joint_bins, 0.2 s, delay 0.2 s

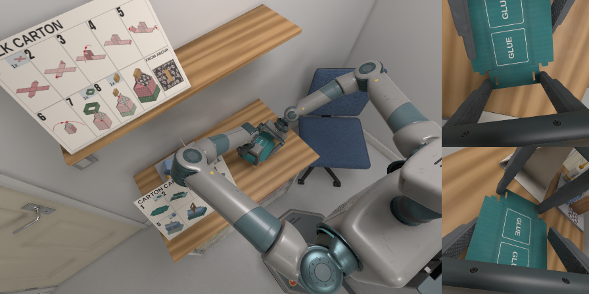R joints 83 35 -116 101 -52 17 -95, 574 6 66, 4 79 -61, 85 30 44, 128. L joints 100 20 -123 106 -88 58 12, 556 75 78, 0 -1 -100, -94 -34 0, 93. Torso joints 781. Base. Camera 182 366 1100, 44 -18 -88, -56 -82 -11

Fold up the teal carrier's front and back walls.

128 128 130 127 129 131 128 255 128 128 128 128 128 128 128 165 128 128 128 128
